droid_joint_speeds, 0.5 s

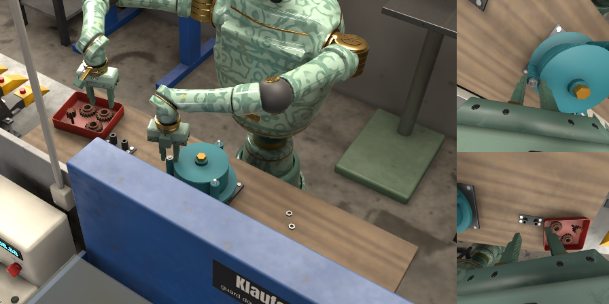R joints 104 64 -96 104 -122 111 -18, 453 -345 220, 0 0 -100, 37 -93 0, 48. L joints 103 -7 -109 68 131 -89 122, 470 -84 152, 0 0 -100, -40 92 0, 26. Torso joints 376. Base. Camera 1424 693 1404, -60 -37 -71, -54 84 3

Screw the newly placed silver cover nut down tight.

[0.00, 0.00, 0.00, 0.00, 0.00, 0.00, 0.00, 0.56, 0.00, 0.01, 0.00, 0.00, -0.01, 0.02, 0.04, 1.00, 0.000, 0.000, 0.000, 0.000]
